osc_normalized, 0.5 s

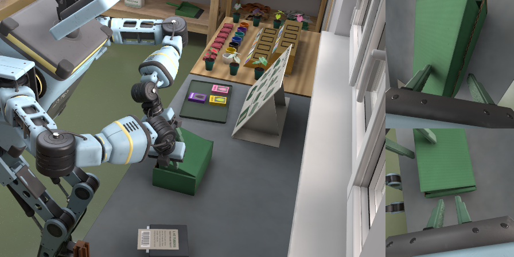R 540 -140 133, 6 46 -89, 100 2 8, 24. L 487 25 96, 48 0 -88, -88 1 -48, 78. Base. Camera 862 -1343 1108, -18 81 -55, 96 26 8

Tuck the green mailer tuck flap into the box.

[-0.064, -0.490, 0.205, 0.225, -0.447, 0.225, 0.56, -0.030, 0.001, -0.085, 0.005, 0.413, -0.001, -0.41, 0.000, 0.000, 0.000]
